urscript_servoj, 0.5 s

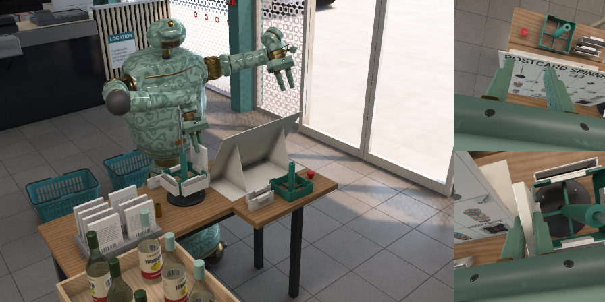R joints 115 27 -103 126 -136 99 70, 442 -80 954, 37 -2 -93, 0 -100 2, 12. L joints 115 63 -72 110 -136 121 5, 521 320 1141, 46 0 -89, 0 -100 0, 40. Torso joints 264. Base. Camera 1816 -949 1772, -72 52 -46, 60 80 -3
servoj([1.9994, 0.4769, -1.7907, 2.2065, -2.3702, 1.7322, 1.2195]) # right
rq_move(228) # right
servoj([2.0023, 1.0935, -1.2504, 1.9253, -2.3650, 2.1160, 0.0789]) # left
rq_move(161) # left
set_torso([0.264])
set_base([0.000, 0.000, 0.0000])

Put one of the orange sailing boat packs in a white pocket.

servoj([1.9948, 0.4753, -1.7946, 2.2046, -2.3765, 1.7297, 1.2218]) # right
rq_move(193) # right
